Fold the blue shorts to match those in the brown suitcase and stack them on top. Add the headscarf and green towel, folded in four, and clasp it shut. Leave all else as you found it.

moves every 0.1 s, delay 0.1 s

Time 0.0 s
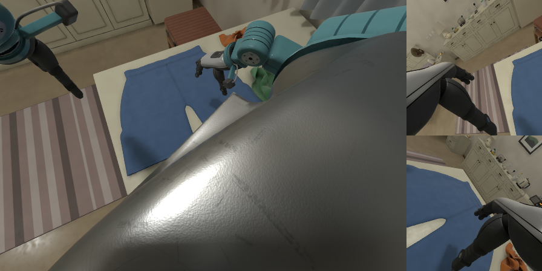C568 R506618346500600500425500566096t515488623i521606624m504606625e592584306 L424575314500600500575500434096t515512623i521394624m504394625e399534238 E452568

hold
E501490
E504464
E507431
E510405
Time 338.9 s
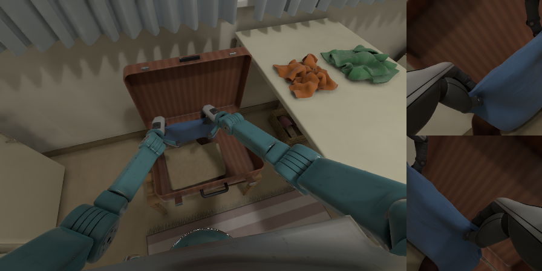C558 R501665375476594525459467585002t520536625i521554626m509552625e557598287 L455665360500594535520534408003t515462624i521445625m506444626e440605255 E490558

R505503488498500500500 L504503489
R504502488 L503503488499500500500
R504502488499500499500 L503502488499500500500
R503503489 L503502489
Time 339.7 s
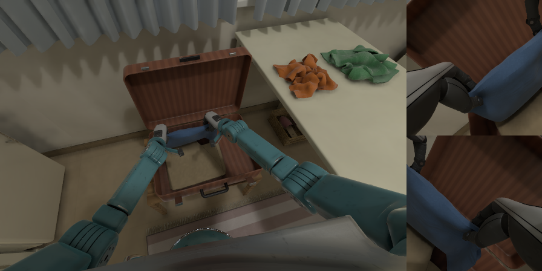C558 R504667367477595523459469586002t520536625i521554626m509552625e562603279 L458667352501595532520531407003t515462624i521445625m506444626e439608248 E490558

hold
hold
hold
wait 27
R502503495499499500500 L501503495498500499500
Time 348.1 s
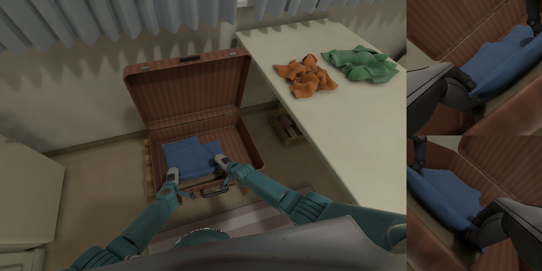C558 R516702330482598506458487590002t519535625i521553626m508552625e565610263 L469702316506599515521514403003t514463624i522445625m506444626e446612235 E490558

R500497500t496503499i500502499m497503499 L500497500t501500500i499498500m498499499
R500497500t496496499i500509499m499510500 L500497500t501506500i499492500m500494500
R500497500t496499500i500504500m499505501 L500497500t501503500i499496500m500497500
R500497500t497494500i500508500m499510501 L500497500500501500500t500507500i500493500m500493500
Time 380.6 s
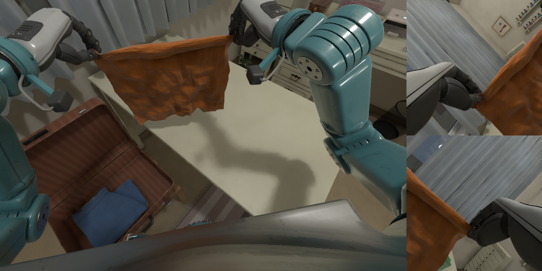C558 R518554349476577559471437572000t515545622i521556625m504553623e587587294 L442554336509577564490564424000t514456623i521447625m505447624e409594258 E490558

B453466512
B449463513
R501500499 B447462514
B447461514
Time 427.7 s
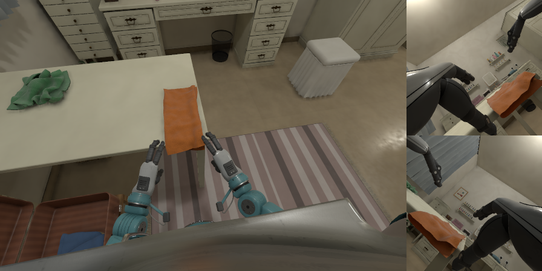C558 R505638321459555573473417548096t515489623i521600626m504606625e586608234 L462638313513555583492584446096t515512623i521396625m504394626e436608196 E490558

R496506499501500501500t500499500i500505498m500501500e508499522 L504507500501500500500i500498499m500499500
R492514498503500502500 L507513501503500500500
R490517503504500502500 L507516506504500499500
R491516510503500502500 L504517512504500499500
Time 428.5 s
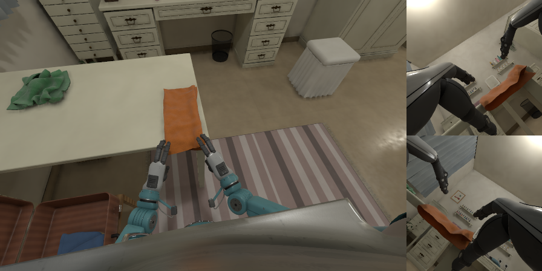C558 R499649327457547577477412541096t515488623i521601626m504606625e578611250 L465649321513547587492588453096t515512623i521399626m504393626e438612210 E490558

R490509517501500501500 L504510520
R490507519 L503507521501500500500
R489504520501500500500 L503504522
R489502519 L503502522
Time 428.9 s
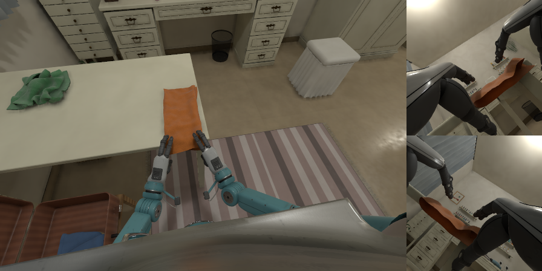C558 R495652335457545578478411540096t515488623i521601626m504606625e570611257 L467653330513545588493589455096t515512623i521399626m504393626e440613221 E490558

R489501519 L503500522500500500500
R489500519 L503499521
R493499513 L503499514
hold
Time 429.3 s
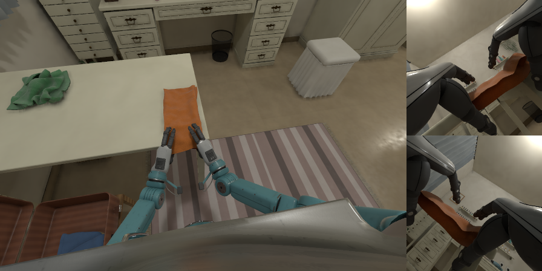C558 R490653342457545578477411540096t515488623i521601626m504606625e565611262 L468653338514545588493589455096t515512623i521399626m504393626e442613229 E490558

hold
hold
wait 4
R501501500
hold
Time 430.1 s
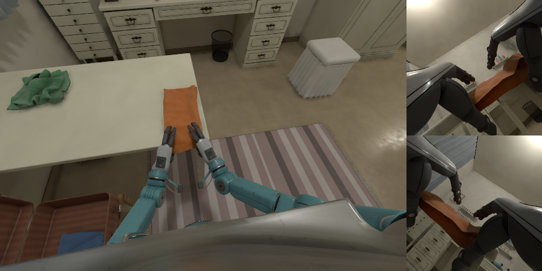C558 R490652343457546578478411540096t515488623i521601626m504606625e565611262 L468652339513545588493589455096t515512623i521399626m504393626e442613229 E490558

R500500500
hold
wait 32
R500499499t500503501i500502499m500497500 L499499499t500498501i500498500m500503500
R501498498499500500500t500507502i500499500m500498500 L499498498499500500500t500496501i501500500
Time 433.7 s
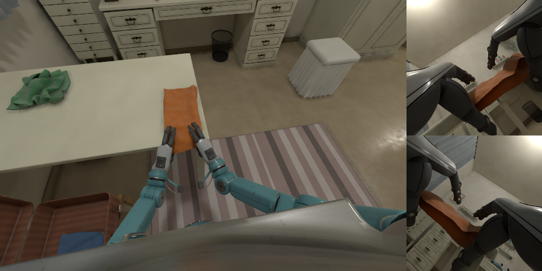C558 R491653343457546578478411540096t515488623i521601626m504606625e565611262 L468652338513545588493589455096t515512623i521399626m504393626e442613229 E490558

R502497497t500503501i500501500 L499497497i500501500m500505500
R502497497499500499500t500505501i500500499m500495500 L499498496498500500500t500495501i500504500m500504500
R501498497498500499500i500502499 L499498497t500495501m500504500
R501497497t500504500i500501499m500495500 L499497497499500501500i500504500m500504500
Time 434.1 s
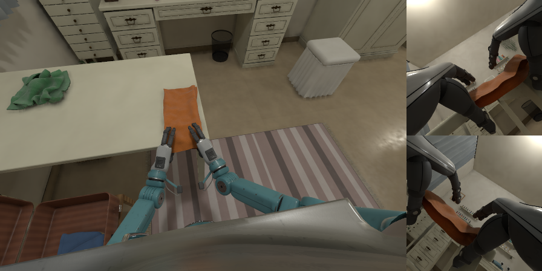C558 R491651341457547577477412541092t515493625i521598627m504602625e567611260 L468651337514547587493588453092t515507624i521401626m504399626e441613226 E490558

R501497497499500500500t500504500m500495500 L500498497498500501500i500503500m500504500
R501498497499499499500i500501498m500495500 L500498497t500496500i500504500m500504500
R501498497498499499500t500504500i500506498m500495500 L499497497499500500500t500494500i500504500m500504500
R502497497498500499500t500503500i500508498m500495500 L499498497498500500500t500493499i500504500m500505500
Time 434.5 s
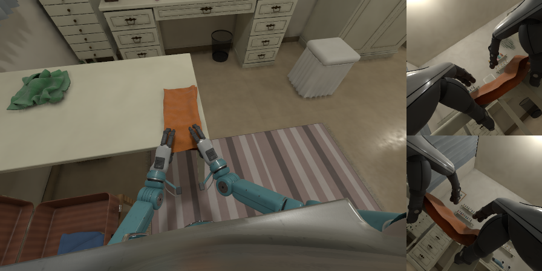C558 R491651340457549576476413543084t515498625i521596627m504597625e569611259 L468651336513549586492587452084t515503625i521405626m504403626e441613224 E490558

R502497497498500499500t500503500m500495500 L500497496498500500500t500508499i500504500m500505500
R501498497498500499500t500505500m500493500 L500498496497500500500i500506500m500507500
R501497498498500499500t500510500m500495500e505500497 L500498497i500504500m500505500
R502498497498500499500t500510500m500493500e506500497 L499498497498500501500i500506500m500507500
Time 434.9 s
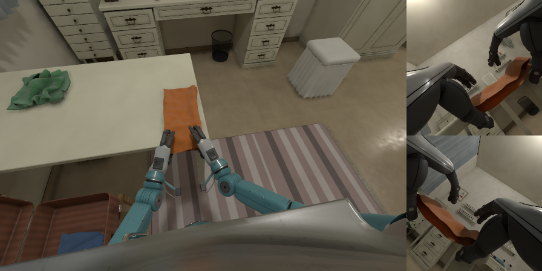C558 R492650339458552574475415545081t515502625i521604625m504590625e571611256 L468650334513552584492585449080t515505624i521410626m504409626e441613221 E490558

R502498497498500499500t500510500e505500495 L499498497497500501500
R502498497498500499500t500509500m500493500e503500494 L499497497497500500500i500506500m500507500
R501497497497500498500t500509500m500490500e502500492 L499497497497500500500i500510500m500510500
R501497498496500498500t500508500m500488500 L500497497496500501500i500512500m500512500
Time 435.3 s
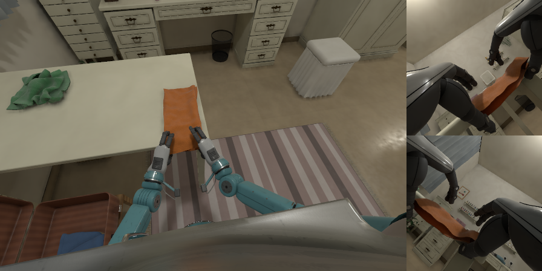C558 R493649337459555572473417548063t515515625i521604625m504582625e573611253 L467649333513556582492583445076t515508624i521417626m504417626e441613217 E490558

R501497498496500498500t500508500m500488500 L500497497495500501500i500512500m500513500
R501497498496500498500t500508500m500488500 L500497498495500501500i500513500m500513500
R501498498497500498500t500509500m500488500 L500498499t500499501i500510500
Rt500510499m500494499 Lt500486502i500506499m500502499
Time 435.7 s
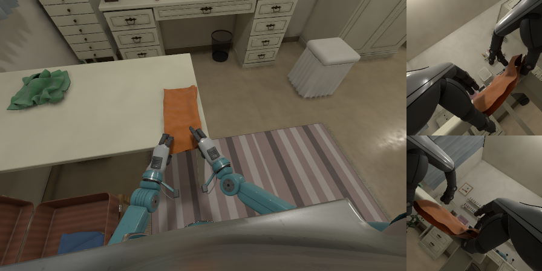C558 R494648336461561569470421553046t515524625i521604625m504567626e573612249 L467648332512561578491579439060t515508624i521433626m504433626e442613215 E490558

Rt500502499i500496501m500499499 Lt500496500m500503499
Rt501515495i500484503m500495498 L500500500t500493500i500503500m500504500
Rt503527488i499474502m500490496 Lt500494498
Rt504533484i499471501m501487495 Lt500491499i500504500m500504500
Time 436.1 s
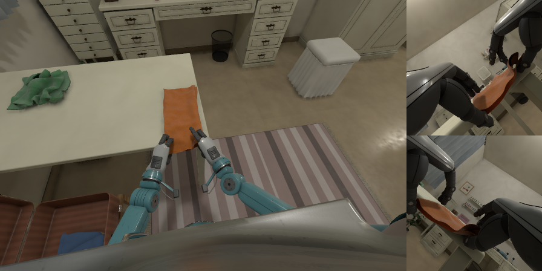C558 R494648336461562568470421554034t516531624i521599626m504562624e573612249 L467648332512561578490579439049t515501625i521437625m504437625e442613215 E490558

Rt503523488i500479499m501490496 Lt500490500i500504500m500504500
Rt501514494i500485497m501490497 Lt500488500
Rt500511498i500487495m500486497 Lt500485500
Ri500488495 Lt500485500
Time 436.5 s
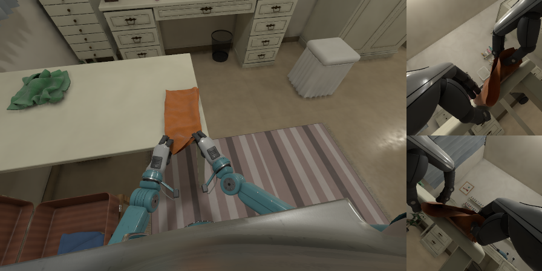C558 R494648336461562568470421554000t520560612i520571626m505552622e573612249 L467648332512561578491579439030t515487625i521442625m504442625e442613215 E490558

Rt499512495i500488495m499486495 Lt500485500
Rt496512494i500490496m498488495 Lt500487500
Rt495509497i500492498m498490497 Lt500490499i500503499m500502499
Rt495504499i500494498m500495499 Lt502483494i499514495m500508497
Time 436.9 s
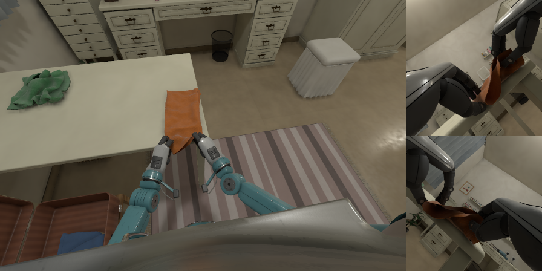C558 R494648336461562568470421554000t523563614i520572624m505541620e573612249 L467648332512561578490579439013t515470625i521442625m504442625e442613215 E490558

Rt494500502i500495499m500500501 Lt503472487i499523490m501514494
Rt494498503i500495499m500500501 Lt504470485i498523489m501514494
Rt496508496i500487497m500496498 Lt504471486i499521489
Rt497514491i500481495m500494496 Lt504470485i499523488m500510495
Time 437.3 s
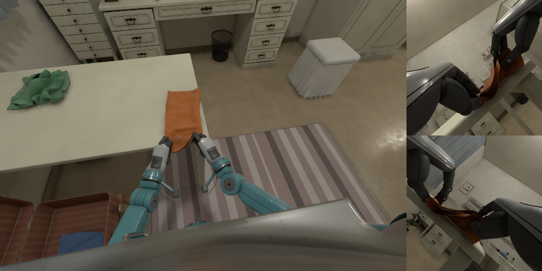C558 R494648336461562568470421554000t523563616i520574625m505540622e573612249 L467647332512561578491579440000t516463622i520449624m505449623e442613215 E490558

Rt497515490 Lt504469484i498524488m500512494
hold
Lt504468483i497525487m501513494
Rt498515490i501480495 Lt504466483i498526487m503512495
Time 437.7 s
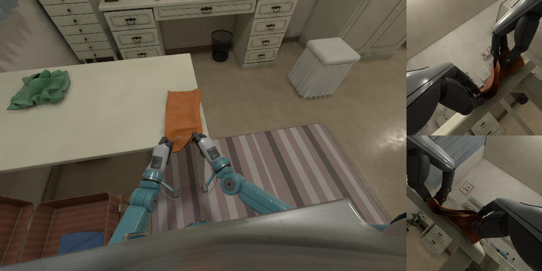C558 R494648336461562568470421554000t522564616i520574625m505539621e573612249 L467647332512561578491579440000t516463623i521450625m502451623e442613215 E490558

hold
Lt504464482i497526486m502513494
Rt497515490 Lt504463481i497526485m501513493
Lm501514493
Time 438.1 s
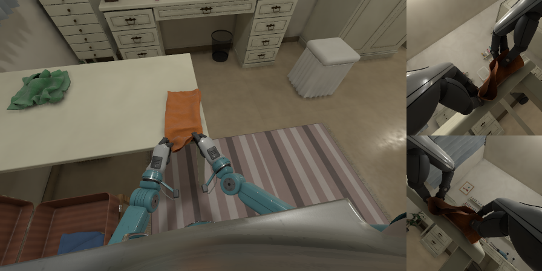C558 R494648336461562568470421554000t523565616i521575625m505538620e573612249 L467648332512561578490579440000t516465624i521452625m505452625e442613215 E490558

Lt504462481
Lt504463481
L499500498t502471488i498516491m501506495
R501501499 L498501496t500486496i499502498m501498498
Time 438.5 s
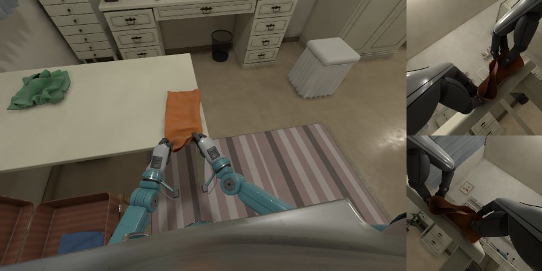C558 R494648336461562568470421554000t523565616i521575625m505538620e573612249 L467647331512561578490579440000t516465624i521452625m504453625e441613214 E490558

R501502498 L497501495t499502500i500486501m500486500
R501502497 L497500495t499499501i500493500m500493500
R501501498 L497500495t499506501i500489500m500489500
R501501498 L498500495t499504501i500496500m500496500
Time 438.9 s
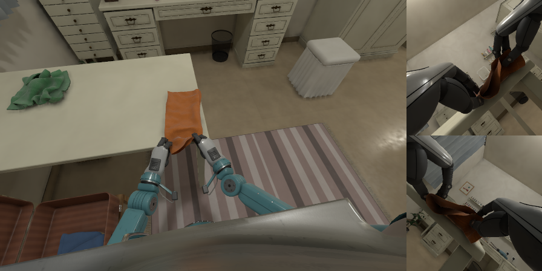C558 R494648335461562568470421554000t523565616i521575625m505538620e574612248 L466648329512561578490579439007t516464624i521442625m504442625e440612212 E490558

R501501499 L499501495501500500500t500508500i500492500m500492500
R501501499 L499501495t500503500i500498500m500499500
R501501499 L499501495501500499500t500507500i500494500m500494500
R501501498 L499501494502500499500t500502500i500498500m500498500
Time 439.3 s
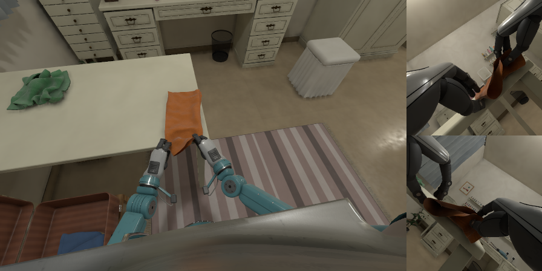C558 R495649335461562568470421554000t523565616i521575625m505538620e574612248 L465648327512560579491580440019t515470624i521436625m504436625e440612211 E490558

L499502494t500508500i500493500m500493500
R500501499 L499502495501500500500t500502500i500498500m500498500
R501502499 L499502495501500500500t500507500i500493500m500493500
R501502499 L499502494501500500500t500502500i500498500m500498500
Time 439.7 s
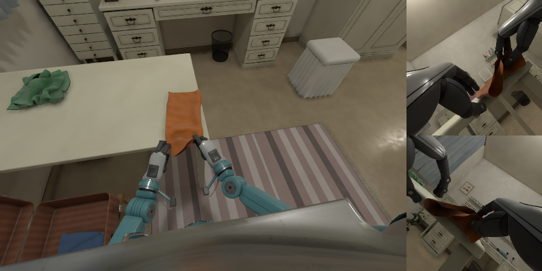C558 R495649334461562568470421554000t523565616i521575625m505538620e574612248 L465649325512559580491581442029t515475625i521431625m504431625e439612210 E490558

R500501498 L499501494501500500500t500507500i500493500m500493500
R500501498 L499501495501500500500t500502500i500498500m500498500
L499501495502500500500t500507500i500494500m500494500
R501501499 L500502495t500502500i500499500m500498500
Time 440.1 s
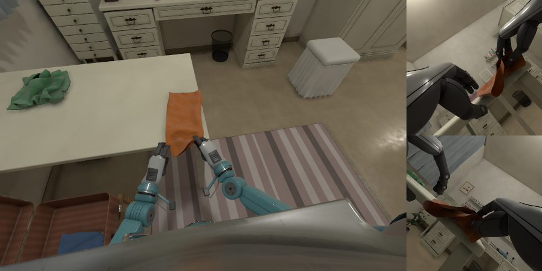C558 R495650334461562568470421554000t523565616i521575625m505538620e575612248 L464649323512558581491582443039t515480625i521426625m504426625e438612208 E490558

R501501498 L500502495501500499500t500506500i500495500m500494500
L499501495501500499500i500496500m500496500
R500501499
hold
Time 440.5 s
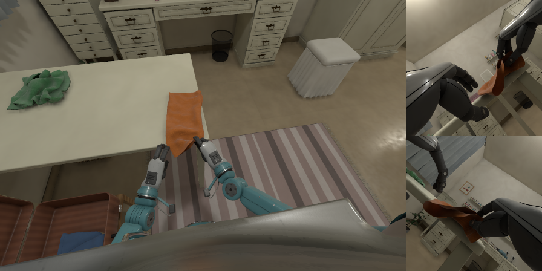C558 R495650333461562568470421554000t523565616i521575625m505538620e575612248 L464650320513556582492583445051t515486625i521420625m504420625e438611207 E490558

L500500500
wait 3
L503502499501499500500m500501500
L506503498501497500500i500501500
L507504497501497501500
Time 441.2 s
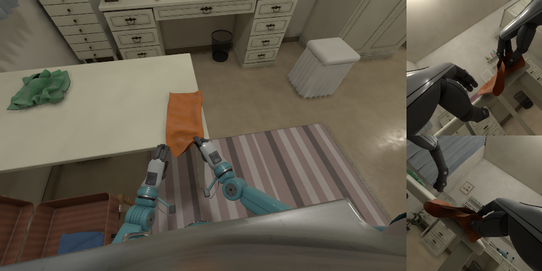C558 R495650333461562568470421554000t523565616i521575625m505538620e575612248 L465650320512555582493583445051t515486625i521420625m504420625e440611206 E490558

L507503497501497501500t500499500
L507504497501497500500m500501500
L506504497501497500500m500500501
L506503497501497500500t501495500i500503500m500501500
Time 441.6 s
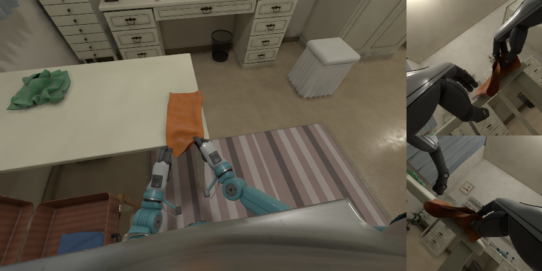C558 R495650333461562568470421554000t523565616i521575625m505538620e575612248 L468652319508554584495584446050t515486625i521421625m504421625e445611206 E490558

L506503497501497500500t500498500i500502500m500501500
L506503499501497500500t500495499i500503499m500502499
L505503501t500500499i500501500m500501500e504501504
L504502504500499500500t500501500m500501500e499502506
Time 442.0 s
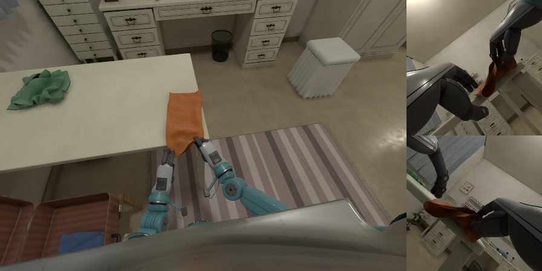C558 R495650333461562568470421554000t523565616i521575625m505538620e575612248 L470653318504553585497585447044t515482624i521424625m504422625e449611207 E490558

L502500507t500501500m500502500e497502507
L502500508t500497500i500502500m500501500e498502507
L502500507t500499500i500501500m500502500e498502507
L502500507t500495500i500504500e497501508
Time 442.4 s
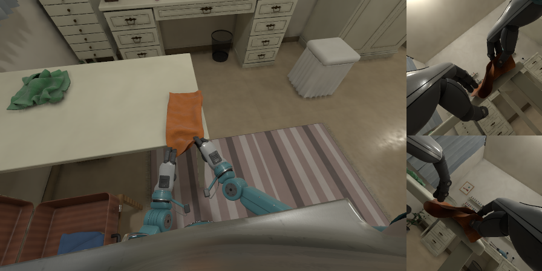C558 R495650333461562568470421554000t523565616i521575625m505538620e575612248 L471653320504553585497585447044t515483624i521424625m504423625e448611209 E490558

L502500507t500500501i500501500m500502500e497501508
L502500507t500495500i500503500e498501507
L501499508t500500501i500501500m500502500e498502507
L501498508t500500499
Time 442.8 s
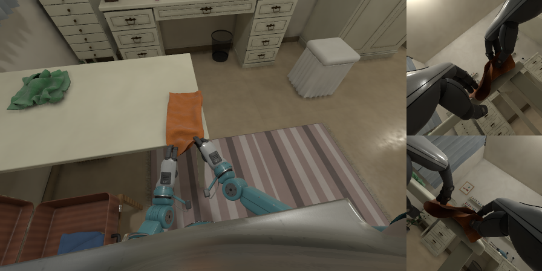C558 R495650333461562568470421554000t523565616i521575625m505538620e575612248 L472653324504553585497585447039t515480625i521426625m504425625e447612212 E490558

L501498507t500501500i500501500m500502500
L500497507t500499500
L500498507t500498500i500502500m500502500
L500498507t500495500i500503500
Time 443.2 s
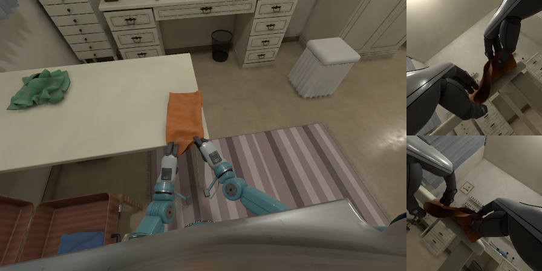C558 R495650333461562568470421554000t523565616i521575625m505538620e575612248 L472652327504553585497585447036t515479624i521428625m504427625e447613215 E490558

L500498507t501485497i500510498m500505499
L500498505t502478494i500514496m500508498
Lt501486496i500510498m500506499
Lt500497500i500503500
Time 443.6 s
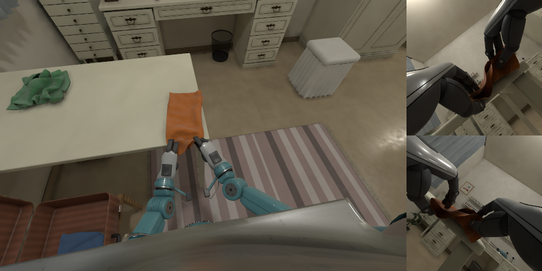C558 R495650333461562568470421554000t523565616i521575625m505538620e575612248 L472651330504553585497585447011t516462621i521439623m504433624e448613217 E490558

Lt499505503i500498502
Lt499506503
Lt499505502i500498501m500501501
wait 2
Lm500501500
Lt501491498i500506499m500504499
Lt502479492i499514495m500508497
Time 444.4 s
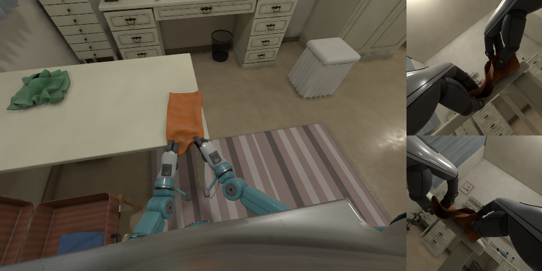C558 R495650333461562568470421554000t523565616i521575625m505538620e575612248 L472651329504553585497585447015t515467624i521438624m504436625e448613217 E490558

Lt504468484i499522491m500512495
Lt503476488i499516493
Lt504475486i499518492m500508497
Lt504473486i499520491m501508498
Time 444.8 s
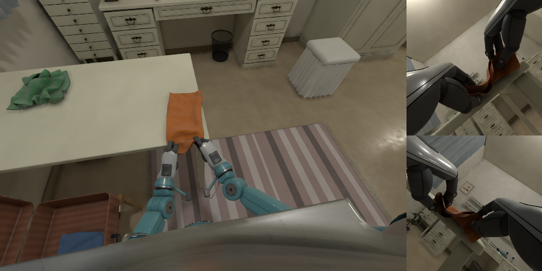C558 R495650333461562568470421554000t523565616i521575625m505538620e575612248 L472651329504553585497585447000t516458621i520443623m504444622e448613217 E490558

Lt505473485m501508497
Lt505472485i502522490m501508497
Lt503471484i496523489m500509496
Lt502471484i495522490
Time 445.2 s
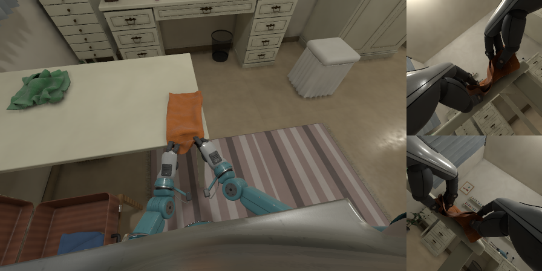C558 R495650333461562568470421554000t523565616i521575625m505538620e575612248 L472651329504553585497585447000t518457622i524444624m505445623e448613217 E490558

Lt503470484i497523489m500509496
Li497524488m500509496
Lt504469483
Li499525488
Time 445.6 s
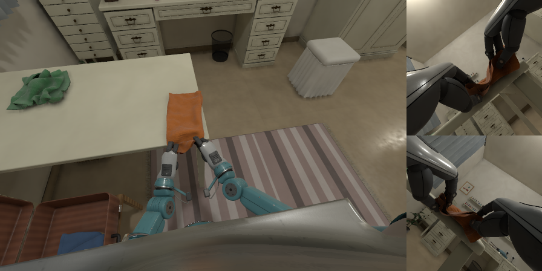C558 R495650333461562568470421554000t523565616i521575625m505538620e575612248 L472651329504553585497585447000t516457622i521443625m504446623e448613217 E490558

Lm501510496
hold
Lt504468482i498526487
hold
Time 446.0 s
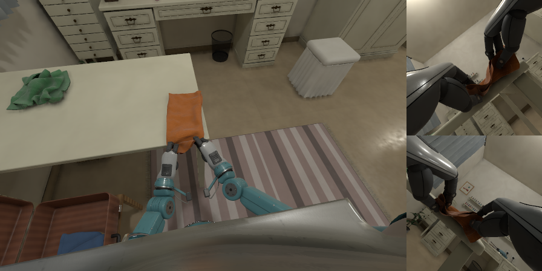C558 R495650333461562568470421554000t523565616i521575625m505538620e575612248 L472651329504553585497585447000t516458622i521444625m503447624e448613217 E490558

Lm502510495
hold
hold
Rt495504497i500483496m500504501
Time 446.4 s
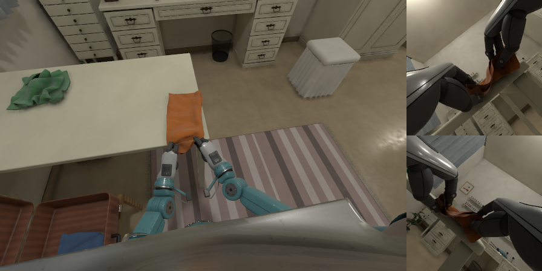C558 R495650333461562568470421554000t523565616i521575625m505538620e575612248 L472651329504553585497585447000t517458623i522444625m505447624e448613217 E490558

Rt493479506i500491498m499518504
Rt493464508i500497500m499530506
Rt492457508i501499500m499532504
Rt494460503m500526501
Rt498481501m500511500
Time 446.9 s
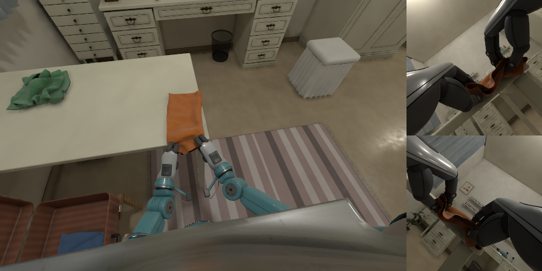C558 R495650333461562568470421554025t516530624i521572625m504568625e575612248 L472651329504553585497585447000t517458623i522444625m505447624e448613217 E490558

Rt500495500m500502500
Rm500498501
Rt500503500
Rt500502500
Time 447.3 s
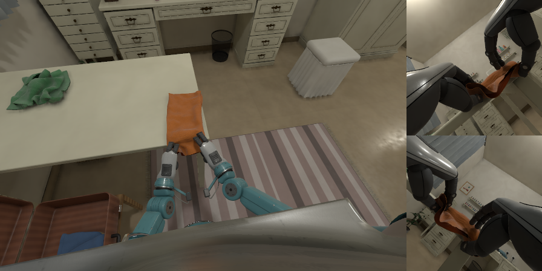C558 R495650333461562568470421554038t515520624i522573625m504573625e575612248 L472651329504553585497585447000t517458623i522444625m505447624e448613217 E490558

Rm500499500
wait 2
R500500501502501501500
R501501502503502502500
R501501503503502502500
R500501503503501501500
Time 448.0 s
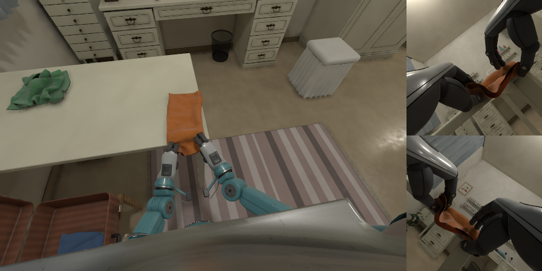C558 R496650334461559571472419552038t515520624i522573625m504573625e574612249 L472651329504553585497585447000t517458623i522444625m505447624e448613217 E490558

R500501503503501502500
R501501502504502502500
hold
R500500501
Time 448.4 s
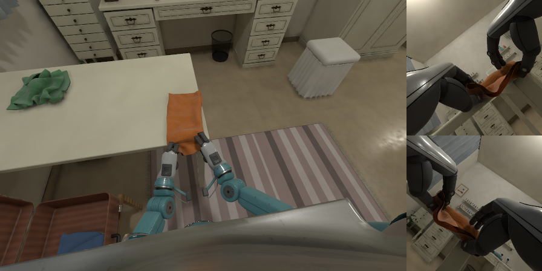C558 R496650335461554575475416548038t515520624i522573625m504573625e573612251 L472651329504553585497585447000t517458623i522444625m505447624e448613217 E490558

hold
hold
hold
Rt500504500i500496500m500495500
hold
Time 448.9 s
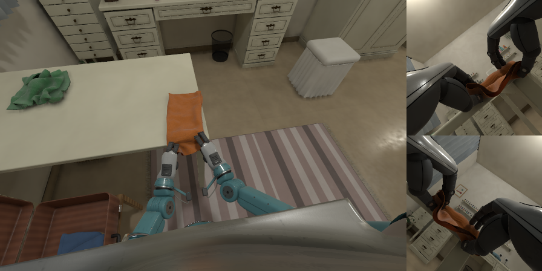C558 R496650335462554575475416548037t515520624i522573625m504573625e573612251 L472651329504553585497585447000t517458623i522444625m505447624e448613217 E490558

Rt500504500m500495500
Rt500504500i500496500m500495500
Ri500496500m500495500
Rt500504500m500495500
